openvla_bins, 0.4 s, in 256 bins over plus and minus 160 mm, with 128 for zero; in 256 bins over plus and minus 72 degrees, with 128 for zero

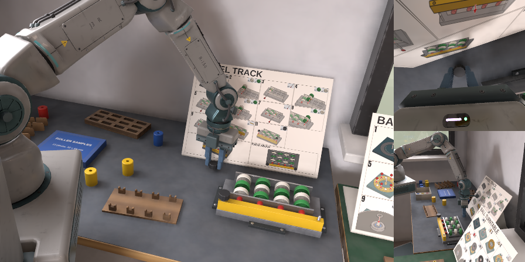R 52 95 1101, -7 86 50, 90 27 -34, 28. Base. Camera 648, 7 -87 -50

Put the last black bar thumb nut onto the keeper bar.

134 89 103 128 126 127 39 128 128 128
